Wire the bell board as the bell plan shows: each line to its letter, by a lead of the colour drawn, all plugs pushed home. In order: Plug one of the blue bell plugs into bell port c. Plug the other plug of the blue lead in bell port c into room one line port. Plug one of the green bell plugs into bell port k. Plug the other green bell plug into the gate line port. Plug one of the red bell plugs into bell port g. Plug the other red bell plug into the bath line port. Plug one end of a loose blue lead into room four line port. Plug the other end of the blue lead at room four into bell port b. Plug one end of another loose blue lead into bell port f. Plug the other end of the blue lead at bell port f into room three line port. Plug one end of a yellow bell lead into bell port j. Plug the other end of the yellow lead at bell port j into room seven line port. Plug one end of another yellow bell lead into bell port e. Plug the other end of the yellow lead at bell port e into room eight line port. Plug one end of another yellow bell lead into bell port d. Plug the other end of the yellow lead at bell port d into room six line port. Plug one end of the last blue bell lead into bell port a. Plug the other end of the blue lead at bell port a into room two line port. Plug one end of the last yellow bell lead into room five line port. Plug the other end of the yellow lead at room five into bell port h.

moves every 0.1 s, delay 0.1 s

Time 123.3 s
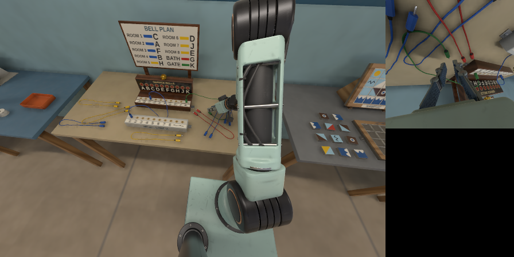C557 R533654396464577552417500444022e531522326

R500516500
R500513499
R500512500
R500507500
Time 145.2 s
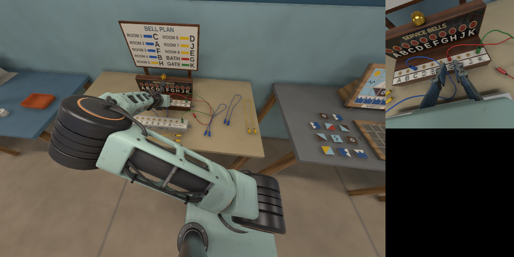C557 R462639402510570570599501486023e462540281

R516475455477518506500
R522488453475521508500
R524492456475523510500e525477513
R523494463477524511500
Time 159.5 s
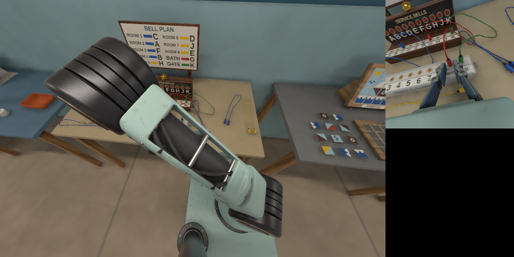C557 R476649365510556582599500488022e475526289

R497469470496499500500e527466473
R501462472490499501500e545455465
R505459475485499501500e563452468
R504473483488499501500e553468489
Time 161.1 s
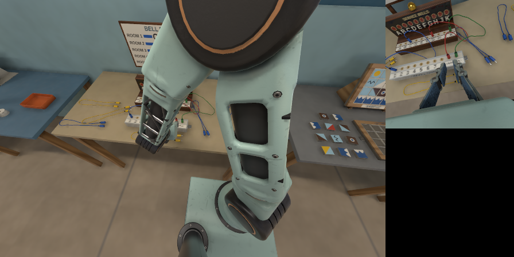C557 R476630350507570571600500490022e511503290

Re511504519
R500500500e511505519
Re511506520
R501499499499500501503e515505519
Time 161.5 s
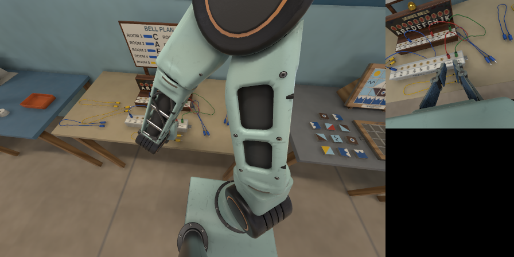C557 R476630350507570571600499490022e515505298

R510496494490499501500e529491494
R520493488480498501500
R524491484476497502500
R521493487476497502500
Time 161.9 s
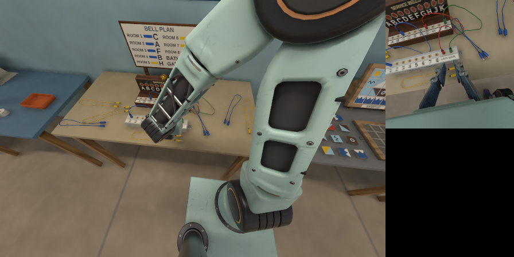C556 R482628347505583556600499492025e527501295

R519495492477497502500
R520498495476497502500
R526499498472497501500e540511531
R531501502467497501500e555526557
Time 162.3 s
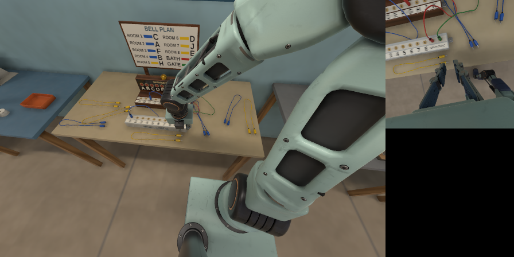C556 R492626343501597523600499497025e538497285

R534505510465497501500
R535510519465497501500
R536516530465498499500
R535522536466498498500
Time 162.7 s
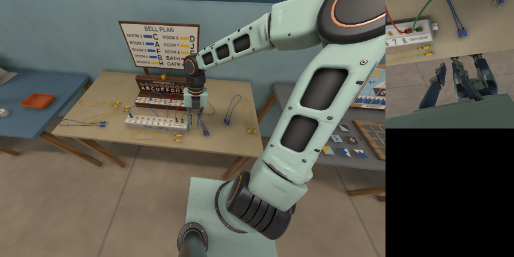C556 R506628349499596473600501501025e560513312

R531531533470498498500
R525537526475498498500
R514535514483498498500
R505528505491499498500
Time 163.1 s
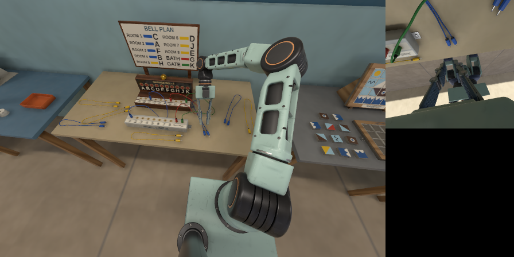C557 R518641362501577436600501503025e562546339

R502517500
hold
R500501500
hold
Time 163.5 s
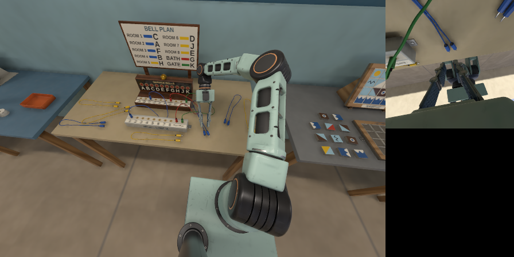C557 R519647362502573432600500504025e559556344

hold
hold
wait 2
R500506503499500500500
R501514506
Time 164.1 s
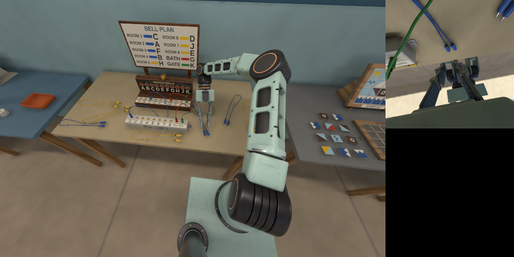C557 R519647363503574432600500504025e559556344

R501520508500501500500
R502522507
R502519505
R500517503
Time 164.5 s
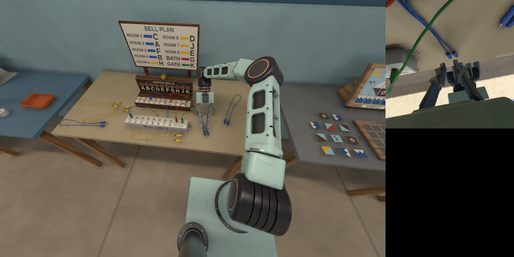C557 R519654365502573432600500503025e558562347

R499514501
R500512500
hold
R500502499
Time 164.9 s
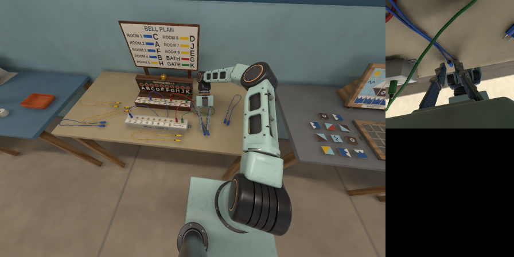C557 R519661366502573432600500503025e557567348

R500501495
R500500491500501500500
R501499489
R501500489
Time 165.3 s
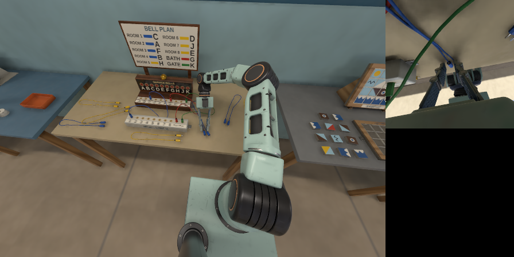C557 R519662364502573432600500502025e558566347

R500501493
R500502498
hold
R500501500
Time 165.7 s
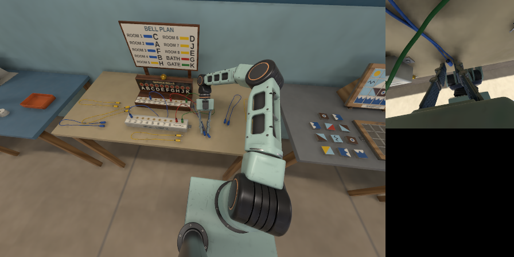C557 R520662361501573432600500502025e559564347

hold
R500500500500500500475
hold
hold
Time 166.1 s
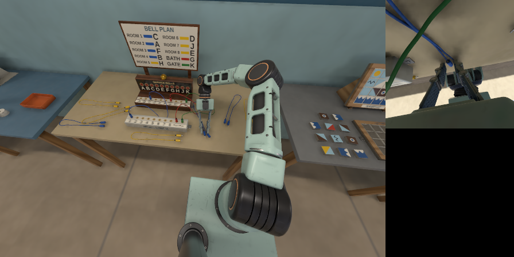C557 R520662361501573432600500502023e559564347

hold
hold
hold
hold
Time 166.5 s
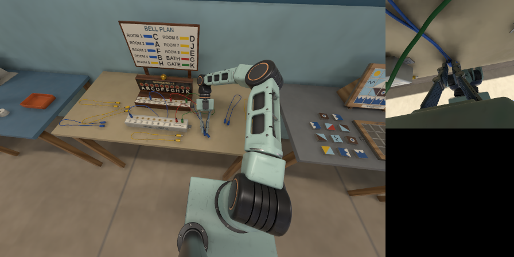C557 R520662361501573432600500502013e559564347

hold
R499490500
R497478500501500500500
R490464501504500500500
R482454503506500500500
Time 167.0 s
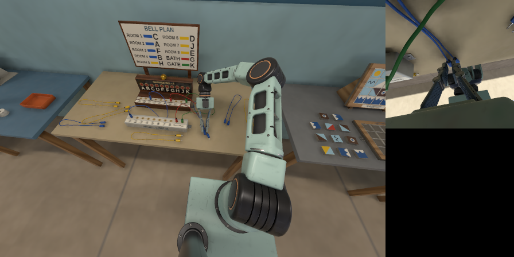C557 R519658361501574433600500502013e560561346

R474450506508500500500
R468452508511501501500
R460459512517501501500
R453467515522501500500e483462481
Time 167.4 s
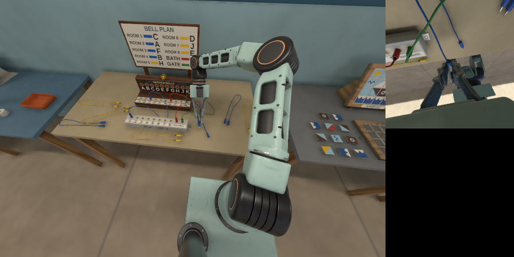C557 R509637364501582443600500502013e557544340

R448480520526502500500
R446491524530502500500
R445496525532502500500
R444497526533502500500
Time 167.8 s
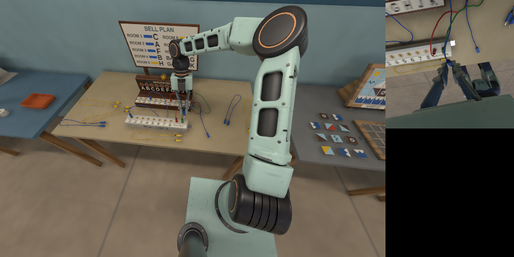C557 R487627372501597478600499499013e546529332

R445498525533502500500
R444498524533502500500
R443498521533502500500
R443499516532502499500e441500482
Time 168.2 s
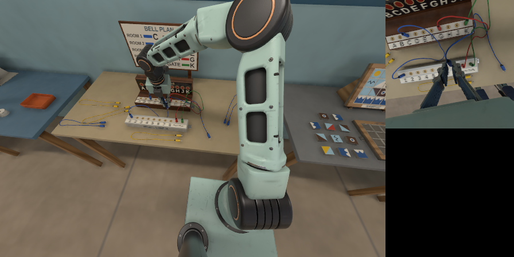C557 R462626383502597526600499496013e527520323

R443500502531503498500e438507481
R449502488528504498500e440512480
R464512479520503499500
R480525478511502500500
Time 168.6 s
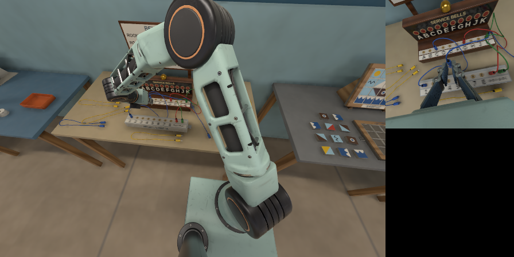C557 R438626384507576565600499491013e501522315

R492533483505501500500
R497534489502501500500
R500528495
R500521499500500500500
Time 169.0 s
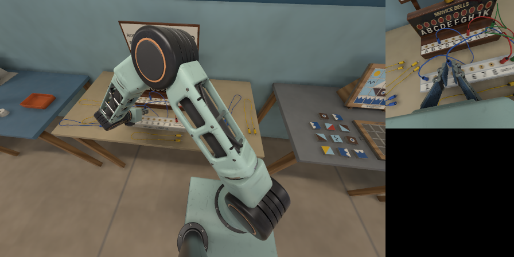C557 R432638376508568572599500488013e489530314

R501511500
hold
hold
hold
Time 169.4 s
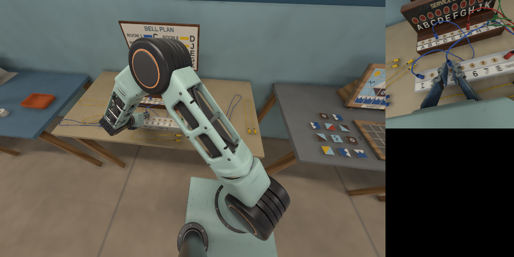C557 R432644376509568573599500488013e486533315

hold
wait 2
R498502495502500502500
R497504490503500504500
R498504492502500504500
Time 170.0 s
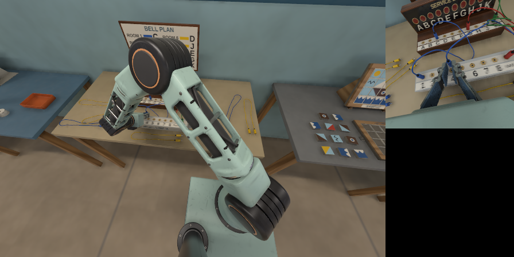C557 R432644375508568573599502488013e486533314

R500504497501500504500
R500504500
R500504501
R500504502
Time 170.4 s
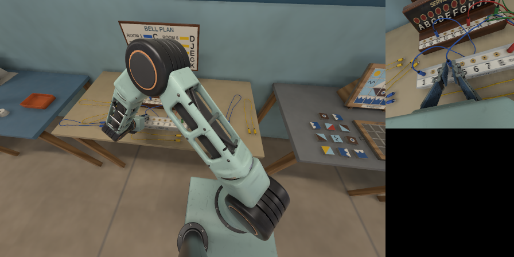C557 R432646373504566575599507488013e485533313

R500504502
R500504500
R500505499
hold
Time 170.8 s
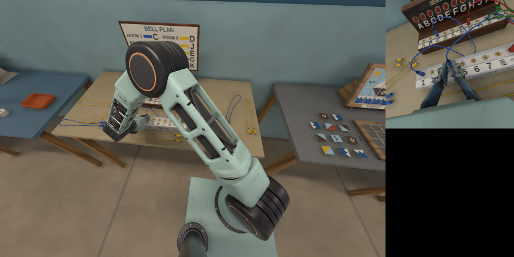C557 R432647374504566575599507488013e485534314

hold
hold
R500505499
R500509499
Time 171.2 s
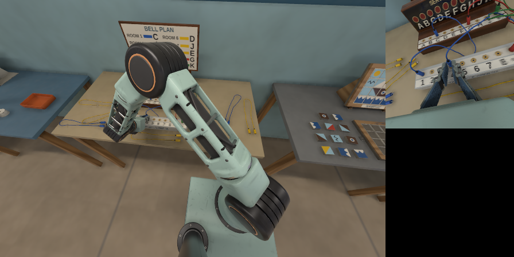C556 R432648374504566575599507488013e484535314

R500512499
R499512498
R499512498
hold
